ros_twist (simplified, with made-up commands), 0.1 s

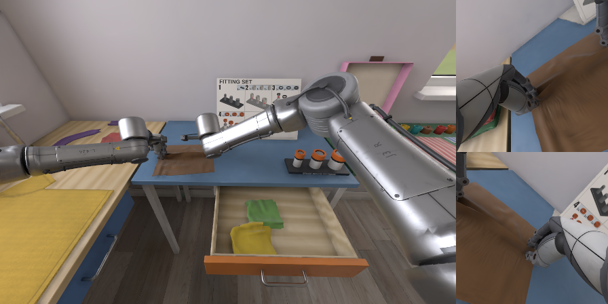R 734 92 776, 1 0 -100, 100 8 1, 0, tips 18 44 133, 25 60 135, 7 60 134, -11 46 62. L 718 296 776, 3 0 -100, -100 -8 -3, 0, tips 18 -44 133, 25 -60 135, 7 -59 134, -11 -46 61. Base. Head 0 38. Camera 142 2 1255, 79 0 -62, 0 -100 0

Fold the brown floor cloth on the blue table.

right_twist: {linear: {x: 0.002, y: 0.000, z: 0.005}, angular: {x: 0.00, y: 0.00, z: 0.00}}
right_gripper: {position: 0.000}
right_thumb: {thumb_x: 0.000, thumb_y: 0.000, thumb_z: 0.000}
right_index: {index_x: -0.004, index_y: -0.010, index_z: -0.007}
right_middle: {middle_x: 0.000, middle_y: 0.000, middle_z: 0.000}
right_ring: {ring_x: 0.000, ring_y: 0.000, ring_z: 0.000}
left_twist: {linear: {x: 0.000, y: 0.000, z: 0.000}, angular: {x: 0.00, y: 0.00, z: 0.00}}
left_gripper: {position: 0.000}
left_thumb: {thumb_x: 0.000, thumb_y: 0.000, thumb_z: 0.000}
left_index: {index_x: 0.000, index_y: 0.000, index_z: 0.000}
left_middle: {middle_x: 0.000, middle_y: 0.000, middle_z: 0.000}
left_ring: {ring_x: 0.000, ring_y: 0.000, ring_z: 0.000}
cmd_vel: {linear: {x: 0.000, y: 0.000}, angular: {z: 0.00}}
head: {pan: 0.00, tilt: 0.00}
